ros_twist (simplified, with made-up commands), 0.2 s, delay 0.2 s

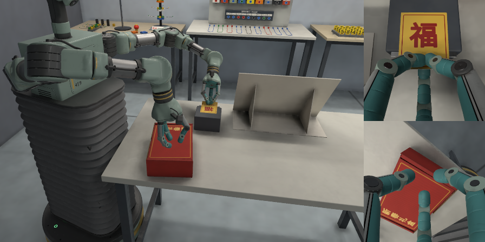R 578 -130 959, 16 7 -98, -90 -40 -17, 30, tips 0 -23 147, 20 11 146, -20 12 146. L 525 363 867, 21 -69 -69, -73 -58 36, 0, tips 0 7 147, 6 -2 144, -7 -4 146. Base. Camera 929 -795 1469, -37 78 -50, 90 44 1

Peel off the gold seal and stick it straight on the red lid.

right_twist: {linear: {x: 0.000, y: 0.000, z: 0.000}, angular: {x: 0.00, y: 0.00, z: 0.00}}
right_gripper: {position: 0.031}
right_thumb: {thumb_x: 0.000, thumb_y: 0.000, thumb_z: 0.000}
right_index: {index_x: 0.000, index_y: 0.000, index_z: 0.000}
right_middle: {middle_x: 0.000, middle_y: 0.000, middle_z: 0.000}
left_twist: {linear: {x: 0.010, y: -0.030, z: 0.054}, angular: {x: -0.14, y: -0.05, z: 0.00}}
left_gripper: {position: 0.000}
left_thumb: {thumb_x: 0.000, thumb_y: 0.000, thumb_z: 0.000}
left_index: {index_x: 0.000, index_y: 0.000, index_z: 0.000}
left_middle: {middle_x: 0.000, middle_y: 0.000, middle_z: 0.000}
cmd_vel: {linear: {x: 0.000, y: 0.000}, angular: {z: 0.00}}
